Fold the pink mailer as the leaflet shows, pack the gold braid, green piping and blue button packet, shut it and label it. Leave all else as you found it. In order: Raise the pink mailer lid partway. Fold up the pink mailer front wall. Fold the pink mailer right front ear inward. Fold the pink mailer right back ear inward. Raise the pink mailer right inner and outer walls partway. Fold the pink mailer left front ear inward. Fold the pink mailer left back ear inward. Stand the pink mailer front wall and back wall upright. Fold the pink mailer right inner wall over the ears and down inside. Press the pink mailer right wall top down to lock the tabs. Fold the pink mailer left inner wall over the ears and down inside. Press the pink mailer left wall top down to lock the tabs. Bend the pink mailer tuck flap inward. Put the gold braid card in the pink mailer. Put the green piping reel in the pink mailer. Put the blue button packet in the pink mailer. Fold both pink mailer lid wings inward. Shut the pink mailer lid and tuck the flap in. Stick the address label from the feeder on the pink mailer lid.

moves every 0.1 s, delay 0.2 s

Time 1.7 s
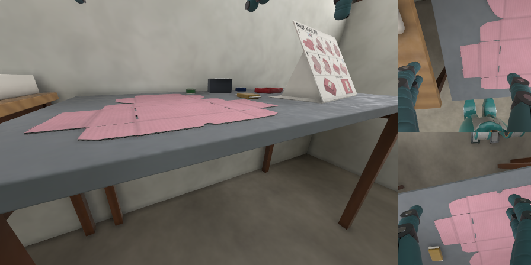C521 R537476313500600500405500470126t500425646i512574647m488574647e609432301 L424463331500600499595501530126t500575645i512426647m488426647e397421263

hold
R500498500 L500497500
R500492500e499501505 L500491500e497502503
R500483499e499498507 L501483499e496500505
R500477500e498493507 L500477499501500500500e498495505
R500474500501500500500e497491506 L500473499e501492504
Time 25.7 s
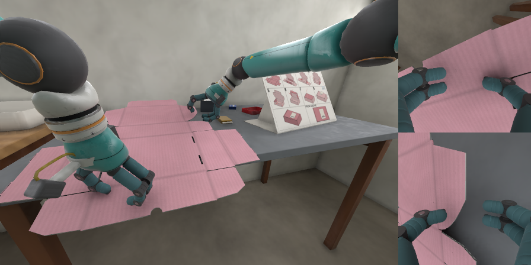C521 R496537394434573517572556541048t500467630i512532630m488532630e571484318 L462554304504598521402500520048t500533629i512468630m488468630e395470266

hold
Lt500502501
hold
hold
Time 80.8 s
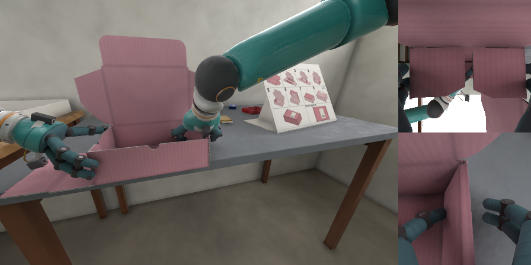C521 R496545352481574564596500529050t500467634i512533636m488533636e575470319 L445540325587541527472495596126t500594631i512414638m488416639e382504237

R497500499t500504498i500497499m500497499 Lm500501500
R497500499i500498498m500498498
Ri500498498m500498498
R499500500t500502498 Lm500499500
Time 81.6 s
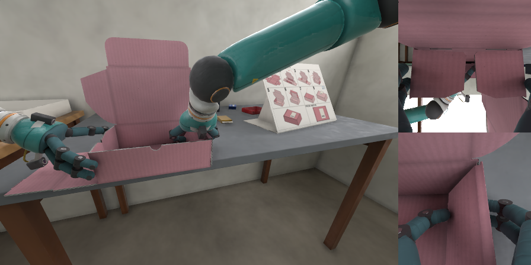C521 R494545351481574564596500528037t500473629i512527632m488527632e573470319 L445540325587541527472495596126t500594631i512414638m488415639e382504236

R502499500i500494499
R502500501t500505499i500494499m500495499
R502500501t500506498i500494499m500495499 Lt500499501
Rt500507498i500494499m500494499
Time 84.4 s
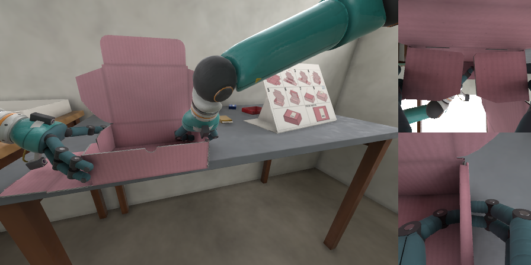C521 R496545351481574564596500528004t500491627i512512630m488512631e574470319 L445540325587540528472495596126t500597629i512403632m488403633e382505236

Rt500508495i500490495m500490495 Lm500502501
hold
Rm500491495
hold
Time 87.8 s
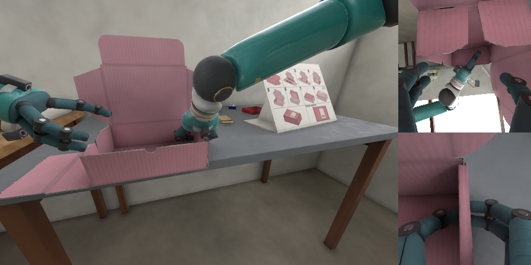C521 R496545351481574564596500529004t500490628i512512630m488512631e574470319 L448524321586546525482481597104t500562645i512441647m488441647e378496236

L524500510508506506500t500494500i500510500m500505500
L524500509508506506500t500493500i500505500m500505500
L524500509508505506500t500492500i500503500m500503500
L524499509508505506500t500499500i500501500m500501500
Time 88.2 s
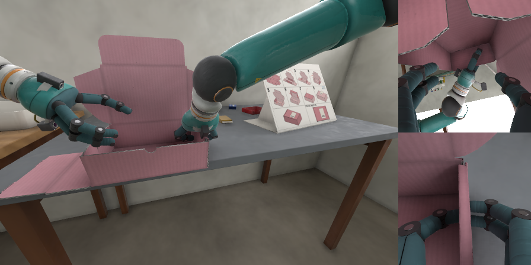C521 R496545351481574564596500529004t500490628i512512630m488512631e574470319 L458524326583551523493469595084t500554646i512454647m488453647e382496244

L524500510507506506500t500497500i500506500m500506500
L524501511507505505500t500499500i500501500m500502500
L524503511506504504500t500495500m500501500
L523506512503502503500t500493500i500504500m500504500
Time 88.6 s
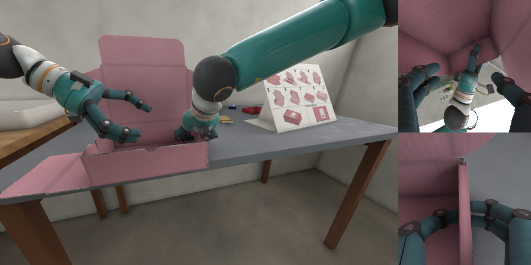C521 R496545351481574564596500529004t500490628i512512630m488512631e574470319 L468524330580555522504458591076t500550646i512457647m488456647e388495252

L522508513501501502500t500497500i500499500m500499500
L522509514t500496500i500504500m500503500
L522509514t500501500i500498500m500498500
L522509514i500498500m500498500
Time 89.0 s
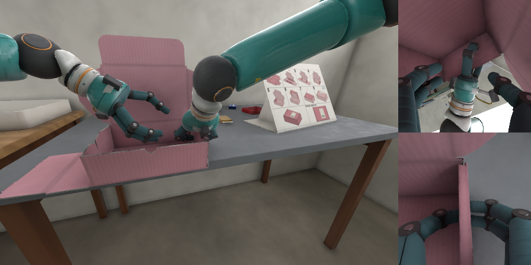C521 R496545351481574564596500529004t500490628i512512630m488512631e574470319 L478527336579558522509455589069t500544646i512458647m488458647e395496259

L522509513
L523509511
L523508508
L515504505
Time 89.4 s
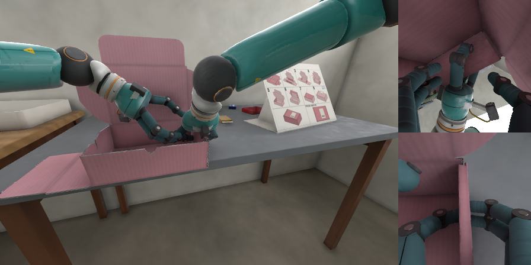C521 R496545351481574564596500529004t500490628i512512630m488512631e574470319 L487531342579558522509455589071t500545646i512457647m488457647e404498265

hold
hold
hold
L499502499500498500500
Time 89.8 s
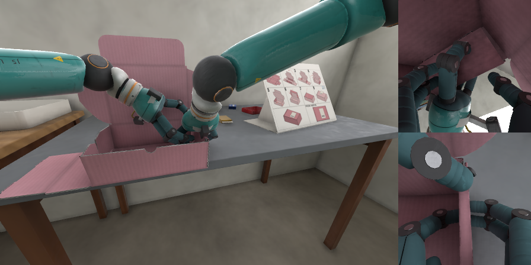C521 R496545351481574564596500529004t500490628i512512630m488512631e574470319 L492533344579558522509454589072t500545646i512457647m488456647e407498267

L499504498
L499507498500498500500
L499509499
Rt500510496i500488494m500489494 L499513499
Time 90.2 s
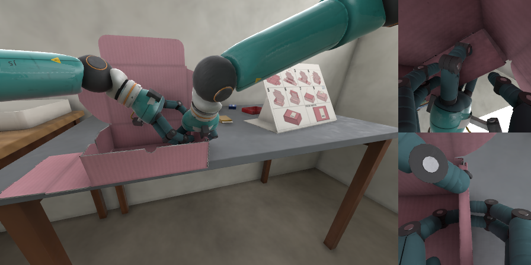C521 R496545351481574564596500529004t500490628i512512630m488511631e574470319 L492534343578558523507454589072t500545646i512457647m488456647e406499266

L498517499
L497520498499500500500t500497500
Rt500508495i500491495m500491495 L496523497t500495500
Rt500503498i500497498m500497498 L496523498t500492501
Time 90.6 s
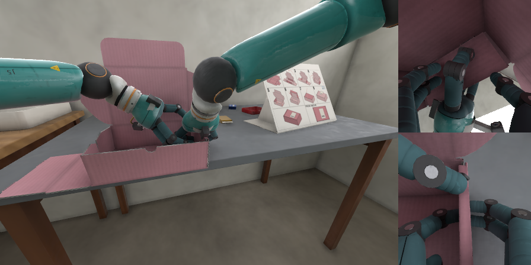C521 R496546352481575564596500528004t500490629i512511631m488511631e574470319 L492536343579556526506452588077t500550645i512457647m488456647e406502265

Rt500499500i500501500m500501500 Lt500488501
Rt500498499i500502499m500502499 Lt500485502
Rt500497499i500503499m500503499 Lt500482501
Rt500496499i500504499m500504499 Lt500480501
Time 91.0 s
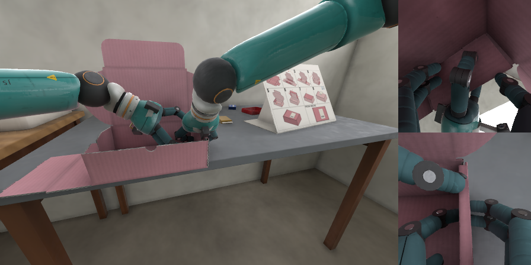C521 R496546352481574564596500529006t500489630i512512632m488512632e574470319 L492538343580554527506449586082t500555644i512457647m488456647e405504264

Rt500495500m500504499 Lt500479501
Rm500502500 Lt500477501
Ri500500499 Lt500476500
Lt500475500
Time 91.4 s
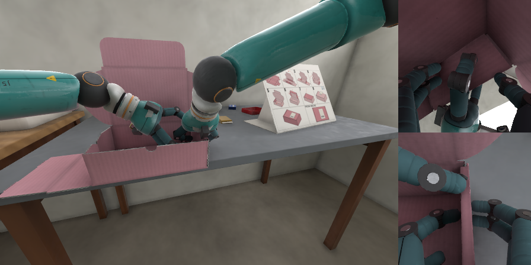C521 R496545352481574564596500529014t500485629i512516631m488516631e574470320 L491538343580554528505448585081t500554645i512457647m488456647e405504264

L498518499t500474499
Rt500499500 Lt500473499
L497519498t500473498
Lt500472498
L496520497t500471498
L496521497t500471497
L496522497t500470497
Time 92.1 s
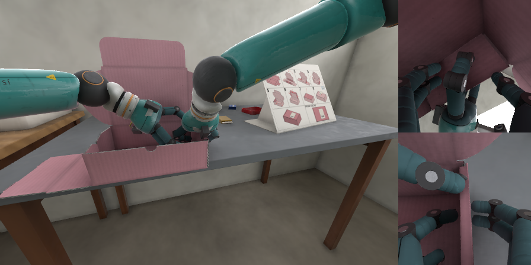C521 R496545351481574564596500529017t500482629i512516630m488517631e574470319 L491537343580553528505448585077t500550646i512457647m488456647e405504264

Lt500470496
Lt500469496
Lt500468496
Lt500468496
Lt500467495
hold
R499501503 Lt500466495
hold
Lt500466494
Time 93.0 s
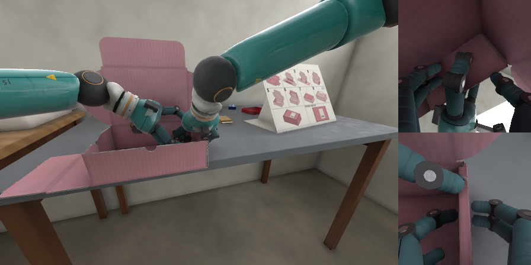C521 R496545352481574564596500529017t500482629i512516630m488517631e574470319 L491537344580553528505447585075t500548645i512457647m488456647e405504264

hold
Lt500466494
Lt500466494
Rt500491501i500509501m500508500 L497518494t500470496i500495500m500496500
Rt500484502i500517503m500517502 L498509493491501503500
Rt500482508i500524514m500524513 L500500494492502503500t500471496i500496500m500496500
Rt500480515i500521515m500521515 L503489498t500487499
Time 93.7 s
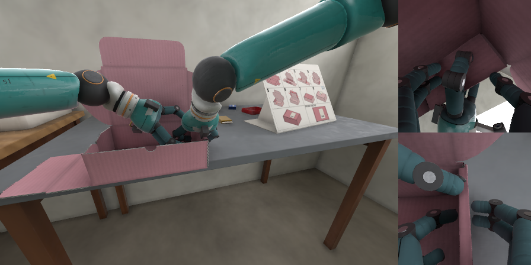C521 R495545352481574564596500529020t500481629i512518630m488518631e574470319 L491537344580553528505448585074t500547645i512456647m488456647e405503264

Rt500484513 L498480499t500519503
Rt500490508i500506504m500506505 L486488494t500527504
R500500499 L473491490t500523502
R500496498 L464489486t500512500
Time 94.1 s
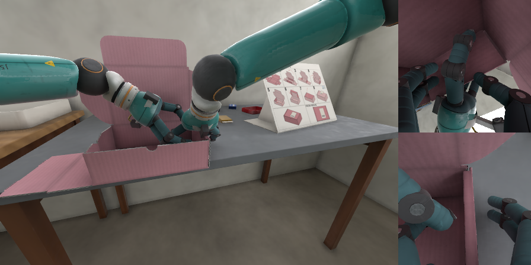C521 R495545352481574564596500529072t500456644i512544646m488544646e574470319 L490533341579557523508453588062t500531645i512452647m488452647e402499264

R502483494498504501500 L460486482499496502500t500495493i500508495m500508494
R505466488494510504500e506477498 L458485479499490507500t500488487i500511490m500512489
R505456484490515506500 L457483479500486511500t500488487i500513487m500514486
R502458484488518507500 L457483479500485512500t500492493i500502499m500501500
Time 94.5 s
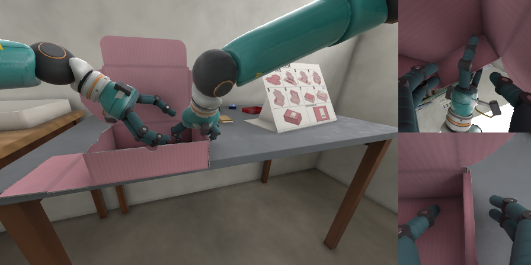C521 R496540350483575563597502524075t500454645i512545646m488546647e576465319 L474527335576559527504455589070t500543643i512457645m488457644e389493254

R498471486487520507500 L457488479499484512500t500495501i500503500m500503501
R492482491487521508500 L457490479499483512500t500502501i500503494m500502495
R487493494486521508500 L456497478499483512500t500503499i500503493m500504493
R485498495486521508500 L456504478499483512500t500501495i500502493m500502493
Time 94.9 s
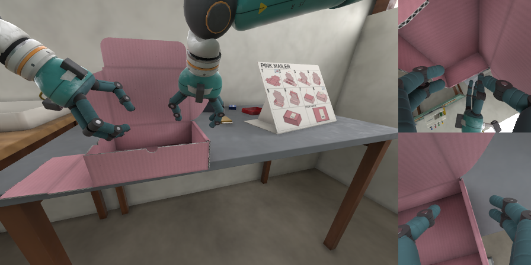C521 R497524344490584553599514496075t500454645i512545646m488546647e574459318 L455522325556572542491454589051t500532635i512464639m488464639e376478240

R484501496486521508500e483503503 L457509478499483513500t500497498i500501500m500501500
R484502496487522509500e485504503 L457511478499483513500t500491498i500506500m500505500
R485502496487522509500e487506502 L458513478499482513500t500500498i500500499m500500499
R485502496487521508500 L460517477499482514500t500499501i500503498m500502498
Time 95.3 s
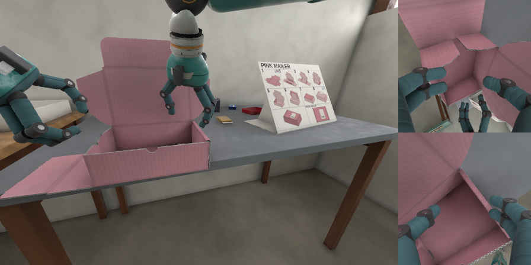C521 R491523341494592538592520466075t500454645i512545646m488546647e569460319 L438523317532579552479453586049t500533631i512468631m488468631e371472230

R485501497487521508500 L465523477499481514500t500501499i500500499m500500499
R485504496486521509500 L472534477498481514500t500502499i500498500m500498500e500512500
R485502497486521509500 L476538479499481514500
R486502497487521508500 L479540479500481514500
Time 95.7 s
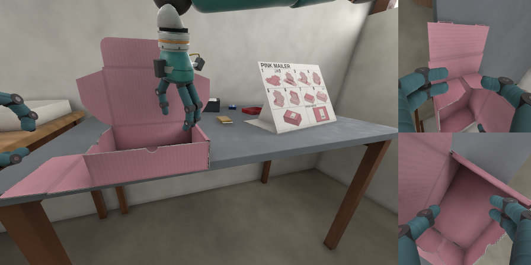C521 R485524339492597521573520434075t500454645i512545646m488546647e563462320 L420530307501583555467448579043t500531631i512471631m488470631e368470221

R485502496487522508500 L484531483500485511500
R485503495487522509500 L492514492
R486503496487521509500 L498503499500498502500
R486503496486521509500
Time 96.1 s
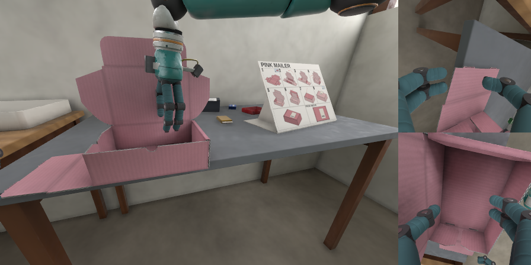C521 R478524337485599505545511412075t500454645i512545646m488546647e560466320 L411545297472581551458442570047t500533629i512468631m488468631e370480224

R489502497489516507500
R495501498495508503500 L500500500
hold
R500500500
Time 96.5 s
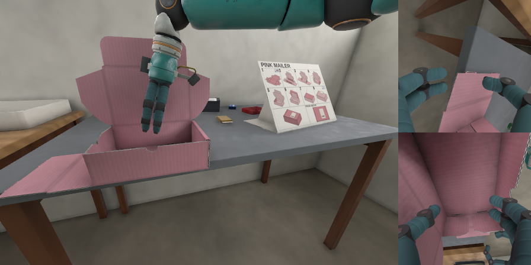C521 R472525335473596492517497402075t500454645i512545646m488546647e560471320 L410546297469581550458441569048t500533629i512468631m488468631e370481224

hold
R499507500 L500502500
R498519500 L500505500
R497528499 L500508501
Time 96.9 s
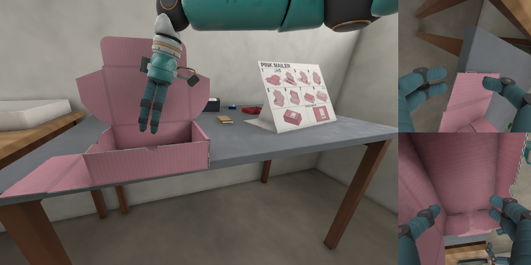C521 R472525334472596492515496401075t500454645i512545646m488546647e560471320 L410545297469581550458441569048t500533629i512468631m488468631e370481224

R496529499 L500508501
R496529499 L500507501
R497529500 L500507500
R498526500 L501507500
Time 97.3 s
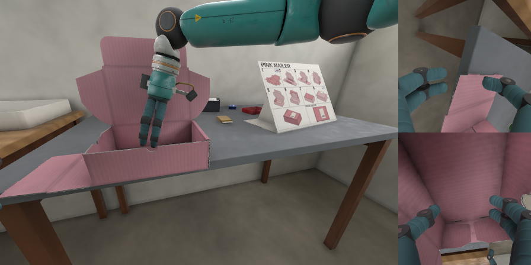C521 R470535334472596492515496401075t500454645i512545646m488546647e558476320 L410548297469581550458441569048t500533629i512468631m488468631e370483224

R499520499 L501507501
R499514500 L499506505
R500511500 L496503511
R500512499i500500501 L495501517
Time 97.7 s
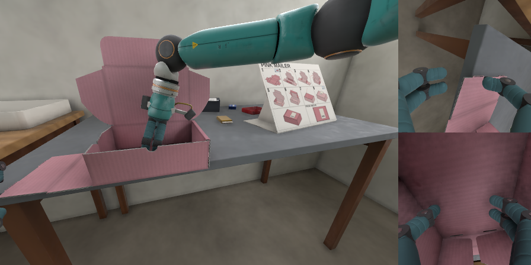C521 R469546334472596492515496401075t500454645i512545646m488546647e557482319 L410551298469581550458441569048t500533629i512468631m488468631e371485225

L495501520e502498509
Rt500499501 L496497516
Ri500499502 L497489510
Rt500498501 L499481505
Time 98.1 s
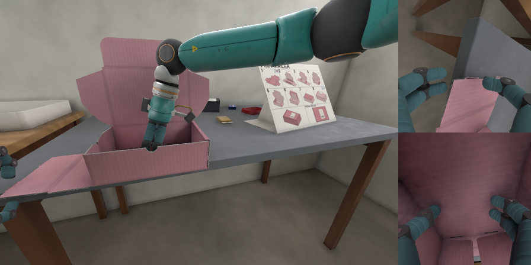C521 R469546335472596492515496401075t500454645i512546645m488546647e557483319 L408552305469581550458441569048t500533629i512468631m488468631e372485229

L500476504
Rt500498501i500499502 L502474505
L505471507
Rt500497501 L508471507
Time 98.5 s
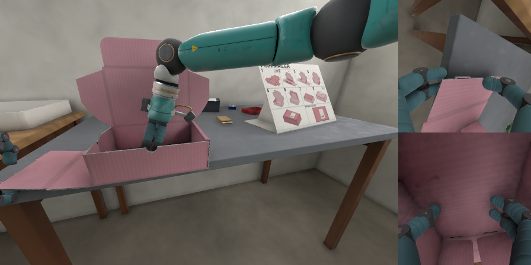C521 R469546335472596492515496401075t500454645i512546646m488546647e557483319 L408544307469581550458441569048t500533629i512468631m488468631e371480230

R500512499i500499502 L510473506m500501499e503487511
L513475506
Rt500497500i500499502 L515476507
L518480508
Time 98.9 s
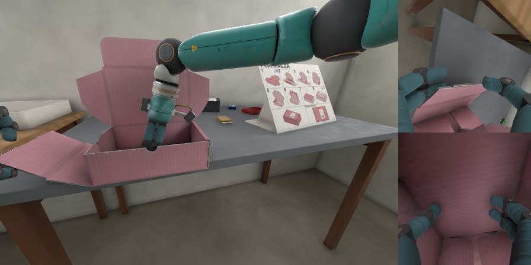C521 R469546335472596492515496401074t500454646i512546646m488546647e557483319 L412532309469580551458441569048t500533629i512468631m488467631e372476234

L520483509499499500500m500502500
Rt500497500 L522489510
L524495510500502499500
Rt500496500 L526502510500505499500
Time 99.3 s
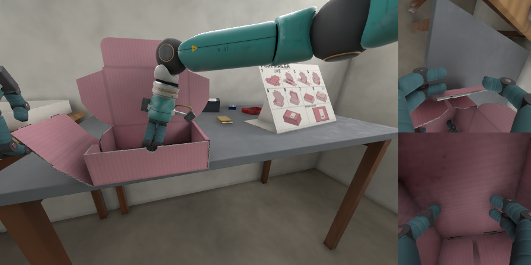C521 R469546334472596492515496401075t500454646i512545647m488546647e556483319 L420523312469581550458441569048t500533629i512468631m488468630e377475243

L526506510500509500500
L524510510500512500500
L520512510500514500500e504504505
L515513509500516500500m500499500e498502498
